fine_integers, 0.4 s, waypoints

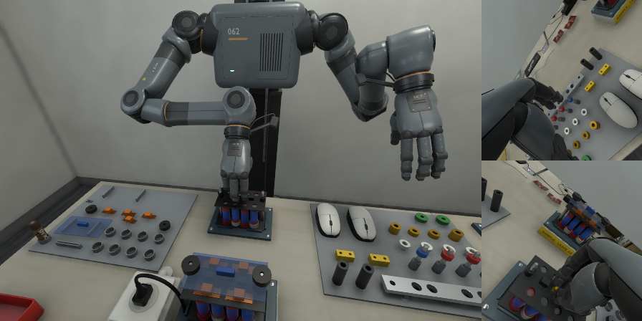R 470 -11 839, 0 1 -100, 100 -5 0, 1, tips 16 39 123, 24 56 125, 6 57 124, -14 43 57. L 438 346 946, -13 27 -96, -98 11 16, 96, tips 17 13 122, 29 -106 123, 6 -107 125, -18 -107 121. Base. Camera 885 38 1190, -85 -10 -52, -11 99 -2
47029,-1141,83855,-22649,-21646,-173,119,1631,3886,12348,2431,5612,12458,560,5698,12445,-1353,4256,5657,43788,34606,94553,-20008,22733,4370,9600,1694,1267,12195,2906,-10601,12348,560,-10693,12458,-1799,-10701,12100,0,0,0

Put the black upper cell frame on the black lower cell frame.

47031,-1116,83854,-22641,-21654,-186,659,1612,3562,12358,2439,5900,12462,560,6028,12440,-1342,4260,5648,43785,34597,94557,-20006,22730,4366,9600,1693,1267,12195,2906,-10601,12348,560,-10693,12458,-1799,-10701,12100,0,0,3
